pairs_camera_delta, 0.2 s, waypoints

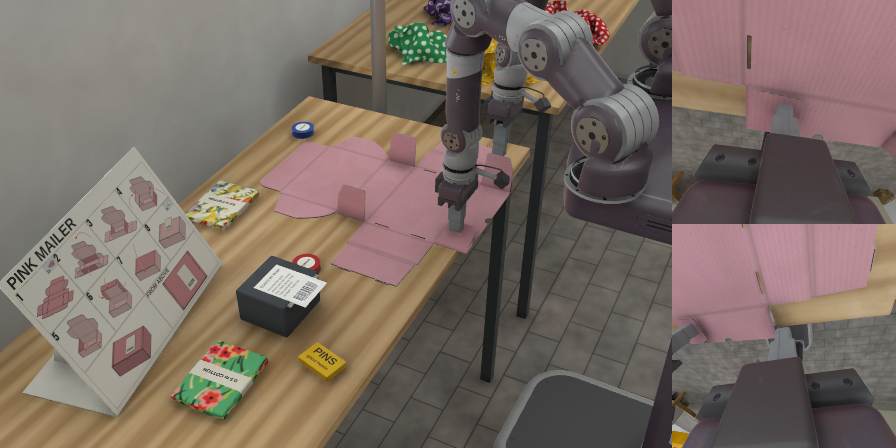R 370 -169 1854, -4 88 48, 52 -39 76, 0. L 255 1 1736, 4 80 60, 52 -53 67, 0. Base. Camera 1076, -5 -80 -60

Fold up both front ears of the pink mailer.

R: position x=-19 y=+20 z=-24 rotation rx=-1.7 ry=-0.6 rz=+0.9 | L: position x=+0 y=+4 z=+5 rotation rx=-0.2 ry=+0.1 rz=-0.3 | base forward=+0 left=+0 turn_left=+0.0
